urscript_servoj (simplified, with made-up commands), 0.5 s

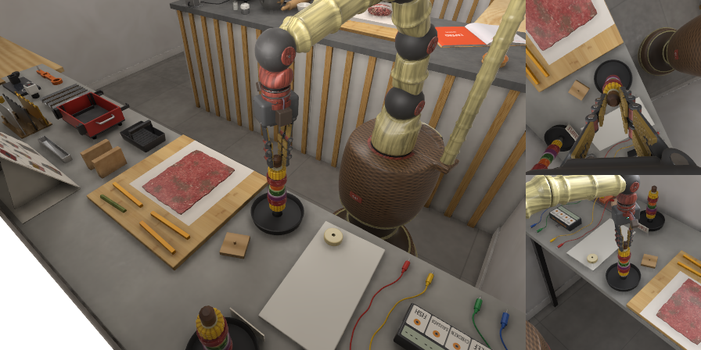R joints 0 10 16 78 0 76 -77, 619 6 230, 0 0 -100, -97 22 0, 24. Torso joints 96. Base. Camera 1024 493 759, -43 -59 -68, -78 62 -4
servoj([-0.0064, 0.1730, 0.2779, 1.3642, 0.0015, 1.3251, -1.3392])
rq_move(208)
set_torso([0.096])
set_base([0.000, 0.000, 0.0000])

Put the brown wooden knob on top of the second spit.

servoj([-0.0032, 0.1752, 0.2796, 1.3607, 0.0051, 1.3237, -0.1476])
rq_move(255)
